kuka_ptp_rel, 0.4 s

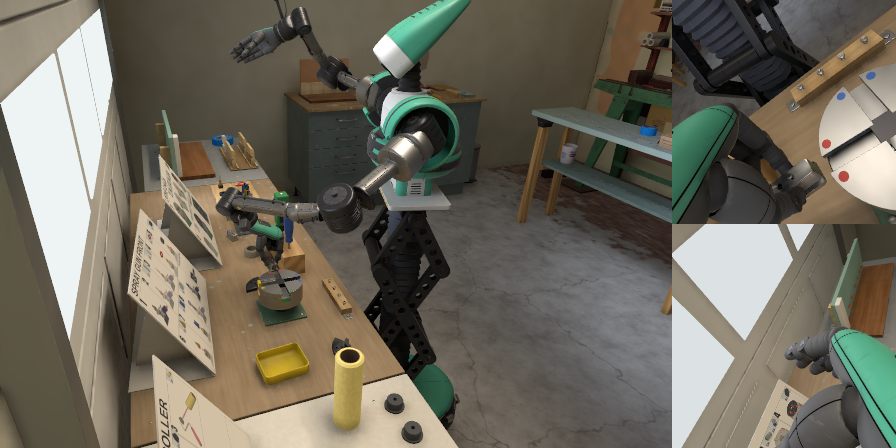R joints 101 56 -58 115 -126 101 -46, 508 -223 633, 76 40 -51, 40 -91 -11, 96, tips 15 -12 123, 21 106 124, 4 106 125, -13 107 122, -28 104 102. L joints 56 33 -67 72 92 -107 -126, 411 185 110, 0 1 -100, 96 28 0, 3, tips 17 -34 124, 16 -59 126, 6 -45 63, -10 -43 56, -22 -42 51. Torso joints 416. Base. Camera 347 1384 832, -9 -89 -45, -100 9 3

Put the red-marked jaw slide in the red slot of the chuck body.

L: PTP_REL {A1 -0.67, A2 1.51, A3 0.55, A4 1.25, A5 0.35, A6 0.40, A7 0.72}
L: GRIP(0.0)
L: SET_thumb({thumb_x -0.7, thumb_y 1.5, thumb_z -0.1})
